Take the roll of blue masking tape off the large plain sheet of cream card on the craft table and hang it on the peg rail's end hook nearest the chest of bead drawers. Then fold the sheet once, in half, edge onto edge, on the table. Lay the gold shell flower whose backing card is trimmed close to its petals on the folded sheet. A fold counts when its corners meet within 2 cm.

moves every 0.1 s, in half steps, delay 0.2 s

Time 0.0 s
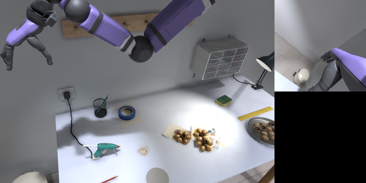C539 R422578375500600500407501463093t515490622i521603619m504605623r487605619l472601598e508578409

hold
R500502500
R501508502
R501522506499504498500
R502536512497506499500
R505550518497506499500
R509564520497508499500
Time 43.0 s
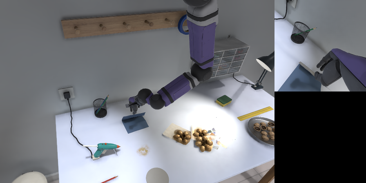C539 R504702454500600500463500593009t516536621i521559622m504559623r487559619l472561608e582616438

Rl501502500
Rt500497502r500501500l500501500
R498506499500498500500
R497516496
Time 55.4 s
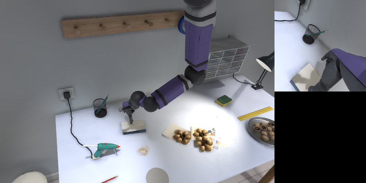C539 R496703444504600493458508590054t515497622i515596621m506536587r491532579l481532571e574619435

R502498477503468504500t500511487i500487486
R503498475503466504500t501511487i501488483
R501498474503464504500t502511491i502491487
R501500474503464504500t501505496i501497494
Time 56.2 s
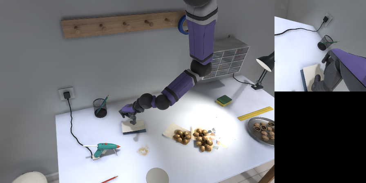C539 R497703434501600499421502561022t517520605i516577605m506536587r491532578l481532571e583615445

R502500486501480503500t500505499i500496499m500500499r500500499l501500500
R501500494501488503500t500500499i500500501m500500501r500500501
R499500497t500499500
hold
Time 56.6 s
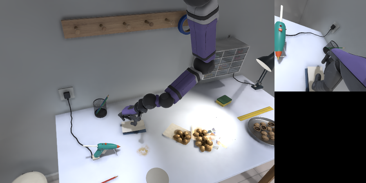C539 R497703431500600500411500546017t517523605i517574604m506536586r491531578l482532570e586613447

Rr500500499
Rr500500499
hold
B498498505
B494495513
B489492523
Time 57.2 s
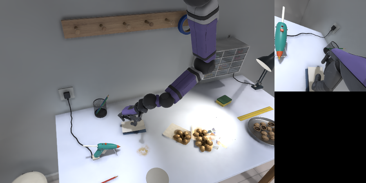C539 R497703430499600500410499544019t517521605i517574606m506536587r491531578l482532570e587613448

R503500499 B484489532
B480487541
B475484549
B470482556
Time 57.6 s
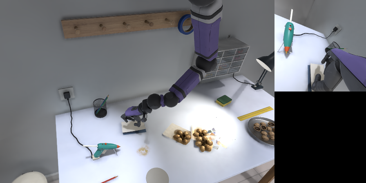C539 R503703428499600500407500538019t517521605i517574606m506536587r491531578l482532570e590613452

B465482563
B461482568
B457481573
B454483577
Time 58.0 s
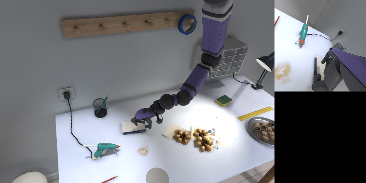C539 R518703424500600500402500521019t517521605i517574606m506536587r491531578l482532570e599613462

B451486579
B449488580
B448491581
B448495580
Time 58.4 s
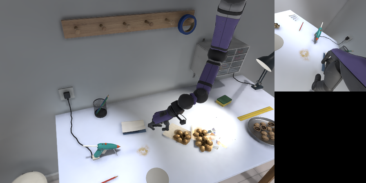C539 R542703419499600500400499497019t517521605i517574606m506536587r491531578l482532570e612613475

B450498578
B452500575
B455503570
B460506565
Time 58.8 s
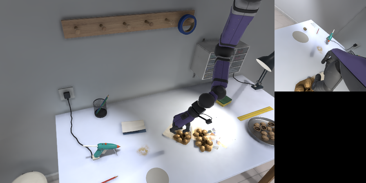C539 R570703416500600500404500473019t517521605i517574606m506536587r491531578l482532570e624613487

B465507559
B470507553
B475507545
B480507536
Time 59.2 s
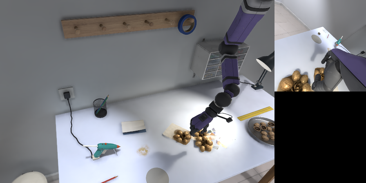C539 R594703414500600500411499455019t517521605i517574606m506536587r491531578l482532570e633613495

B485506527
B490504518
B496501509
hold
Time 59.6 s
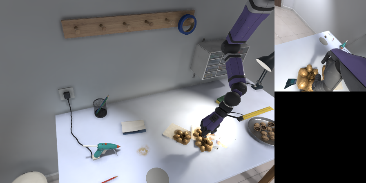C539 R606703413500600500416499446019t517521605i517574606m506536587r491531578l482532570e637613499

hold
hold
hold
hold
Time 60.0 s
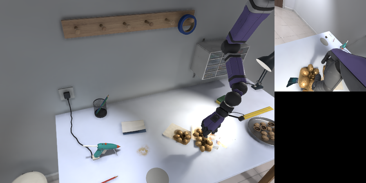C539 R607703413500600499416499446019t517521605i517574606m506536587r491531578l482532570e638613499

R498508500504500500500
R496518500508498499500
R494534501516496499500
R492548503522494498500
R492548501520494498500
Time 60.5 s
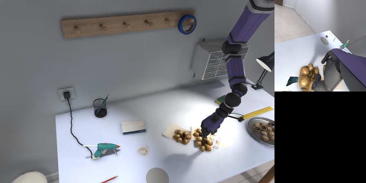C539 R607705413500600502416501445019t517521605i517574606m506536587r491531578l482532570e639613498

R494542505514496499500
R498528504
R500516502
hold
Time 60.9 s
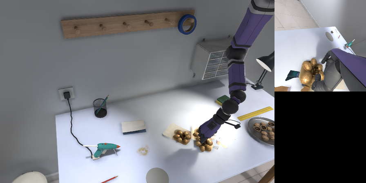C539 R605715415501599516419510443019t517521605i517574606m506536587r491531578l482532570e643617489

hold
hold
R500502500
R502508500
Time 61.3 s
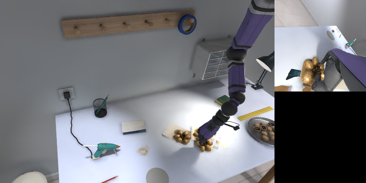C539 R605717415501599516419510443019t517521605i517574606m506536587r491531578l482532570e643617488

R504510500
R502510502
R500512504
R500512502
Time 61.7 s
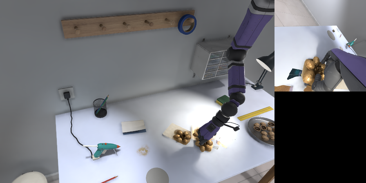C539 R606718415501599516419510443019t517521605i517574606m506536587r491531578l482532570e642617488

R500510500
R500510500
R500508502
R500500500
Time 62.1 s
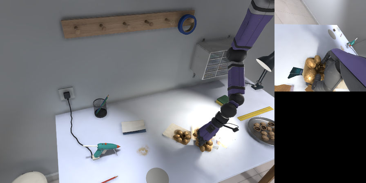C539 R606721415501599516419510443019t516521605i517574606m506536587r491531578l482532570e643618487

hold
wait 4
Rt501505500i500495500
hold
Ri501495500
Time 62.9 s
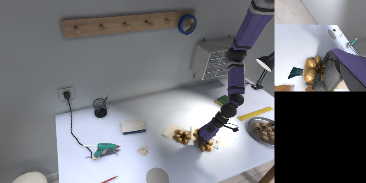C539 R606721415501599516419510443019t516522605i517574606m506536587r491531578l482532570e643618486

Rt501502499i500500499
Rt500499500i500498499
Rt500502499i500495498m500499498r500499497l501500499
Ri501494498m500499496r500499496l501500497
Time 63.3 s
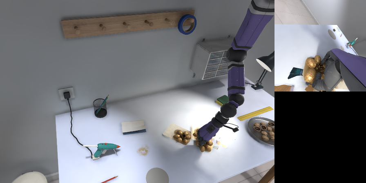C539 R606721415501599516419510443014t517525604i517571606m506536587r491531578l482532570e643618486

Rt500503499m500498496r500499496l501499497
Rt501504499i501495499m500499496r500499496l501499497
Rm500499496r500499496l501499497
Rm500498496r500499496l501500497
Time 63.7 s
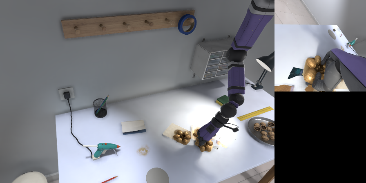C539 R606721415501599516419510443011t517525604i518568604m506535583r491530575l482531567e643618486

Rt500505498m500499496r500499496l501500497
Ri500495499m500499496r500499496l501500497
Rt500506498i500494498m500499496r500499496l501500497
Ri501493498m500499496r500500496
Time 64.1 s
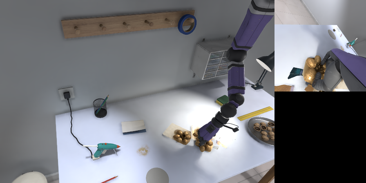C539 R606721415501599516419510443010t517526604i518568605m506533578r492529571l483531563e643618486

Rt501507497i501492497m500500497l501500498
Rr500500497
Rt501508496i502491496m500500498r500500497
R500500502t501509496r500500497l501500499
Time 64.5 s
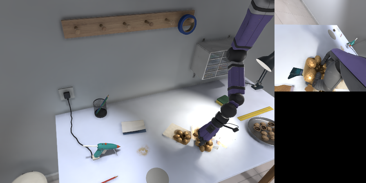C539 R606721415501599516419510443010t517526604i517568605m507532574r492529568l483531560e643618486

hold
R500496500i501490496m500500498r500500497l500500499
R500490498
R500486498
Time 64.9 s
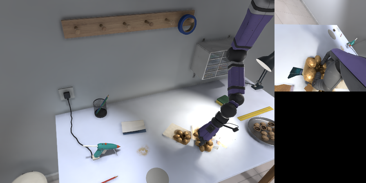C539 R606720415501599516419510443009t518526604i518568605m507532572r492529566l483531558e643618487

R500484498
R500482498
R500478498
R500478498
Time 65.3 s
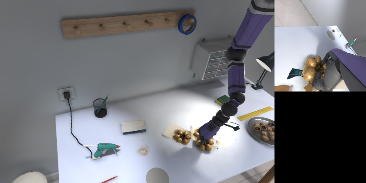C539 R606717415501599516419510443009t518526604i517568605m507532571r492528565l483531557e642617488

R500486498
R500492498
hold
hold
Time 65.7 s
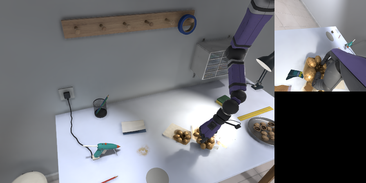C539 R606714414501599516419510443009t518526604i517568605m507532571r492528565l483531557e642617490

R498496500
R498490500496500500500
R496480502490500499500
R495472507486500499500
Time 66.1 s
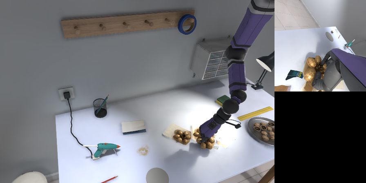C539 R605713414501599516419510443009t518526604i517568605m507532571r492528565l483531557e642617490

R494468505482500502500
R494468505482500502500t499509496m500500499r500500498l501500500
R494478505488500501500
R496488500494500501500
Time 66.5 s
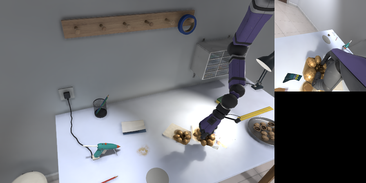C539 R604707415501600505419503442009t518526604i517568605m507532571r492528565l483531557e646614496

R498494498
R500498500498500500500
hold
hold
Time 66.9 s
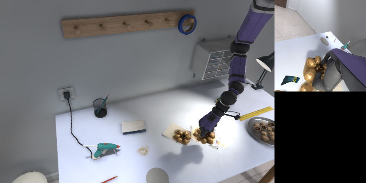C539 R604704415500600501419501442009t518526604i517568606m507532570r492528564l483531557e650612499

hold
B502499495
B506498487
B511496477
B515493468
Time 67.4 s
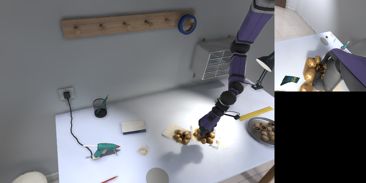C539 R603704415500600500418500443009t518526604i517568606m507532570r492528564l483531557e650612499

B519492459
B523492451
B528491443
B532491437
